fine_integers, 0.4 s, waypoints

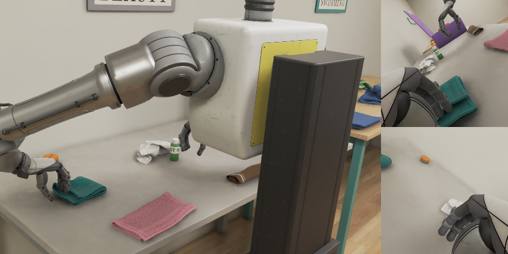R 470 -256 108, 2 11 -99, 97 24 5, 44, tips 14 21 134, 25 81 135, 6 81 135, -11 81 132. L 576 215 40, -2 -31 -95, -13 94 -30, 33, tips 15 -26 135, 25 -75 135, 6 -75 135, -12 -76 131. Base. Camera -531 801 667, 66 -69 -31, -70 -71 7
46952,-25615,10770,-18946,-24390,-1566,4437,1364,2052,13401,2509,8096,13533,628,8122,13522,-1130,8112,13172,57590,21520,4050,1995,-30587,4809,3255,1453,-2630,13463,2508,-7495,13545,620,-7515,13545,-1174,-7567,13119,0,0,0

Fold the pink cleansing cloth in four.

46953,-25672,10762,-18941,-24384,-1582,4416,1418,2084,13407,2505,8044,13530,626,8119,13518,-1124,8040,13168,56508,19564,10227,1774,-30526,116,3767,1450,-2412,13463,2509,-7758,13546,621,-7777,13546,-1174,-7778,13120,2,-2,1
